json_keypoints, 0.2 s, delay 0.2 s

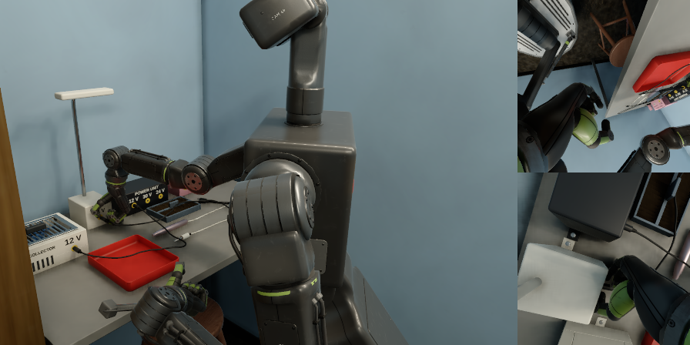R 659 -364 23, 56 42 -72, -48 -54 -69, 14, tips 18 27 106, 17 68 108, 6 44 74, -10 40 66, -21 39 59. L 261 -32 98, 11 -97 19, 12 21 97, 14, tips 17 -27 106, 17 -67 107, 7 -44 74, -10 -41 66, -22 -39 59. Base. Camera -28 733 624, 16 -93 -33, -98 -18 2
{"right": {"points": [592.7, -414.1, 108.9, 667.6, -354.4, 34.6, 651.1, -372.8, 11.1], "thumb": [17.9, 26.6, 106.1], "index": [17.1, 67.9, 107.6], "middle": [6.4, 43.7, 74.2], "ring": [-10.0, 40.2, 65.8], "little": [-21.5, 38.8, 59.5]}, "left": {"points": [247.5, 85.2, 74.8, 263.0, -28.3, 114.4, 258.9, -35.3, 81.3], "thumb": [17.0, -26.6, 106.2], "index": [17.4, -67.4, 107.5], "middle": [6.7, -44.0, 73.6], "ring": [-9.7, -40.6, 65.8], "little": [-21.7, -39.2, 59.0]}, "base": [0.0, 0.0, 0.000]}

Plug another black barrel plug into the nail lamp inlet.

{"right": {"points": [575.2, -404.3, 110.2, 650.1, -344.4, 36.1, 633.5, -362.7, 12.4], "thumb": [17.4, 26.7, 105.8], "index": [17.6, 67.7, 107.9], "middle": [6.4, 43.9, 73.5], "ring": [-10.0, 40.2, 66.1], "little": [-21.2, 38.8, 59.4]}, "left": {"points": [247.3, 85.2, 74.9, 262.8, -28.2, 114.7, 258.7, -35.3, 81.2], "thumb": [17.3, -26.0, 106.3], "index": [17.4, -67.5, 107.4], "middle": [6.7, -44.0, 73.3], "ring": [-9.8, -40.8, 65.3], "little": [-21.4, -39.3, 58.6]}, "base": [0.1, -0.1, 0.000]}
